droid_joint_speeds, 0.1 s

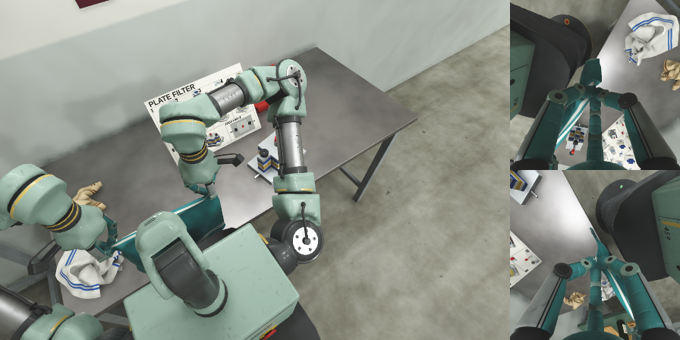R joints 122 30 -70 127 -88 123 123, 277 -105 333, -1 0 -100, -51 86 1, 1, tips 0 -6 147, 7 6 146, -8 6 146. L joints 112 34 -56 130 -99 142 115, 275 157 333, -1 0 -100, 49 87 0, 0, tips 0 5 146, 9 -2 143, -6 -3 145. Torso joints 351. Base. Camera -93 -46 913, 50 -27 -82, -54 -84 -5

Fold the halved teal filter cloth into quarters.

[-0.03, 0.02, -0.14, -0.10, -0.13, 0.03, -0.16, 0.69, 0.000, 0.000, 0.000, 0.000, 0.000, 0.000, 0.000, 0.000, 0.000, -0.02, 0.07, -0.19, -0.12, -0.15, 0.00, -0.25, 0.73, 0.000, 0.000, 0.000, 0.000, 0.000, 0.000, 0.000, 0.000, 0.000, 0.000, -0.118, 0.000, 0.00]
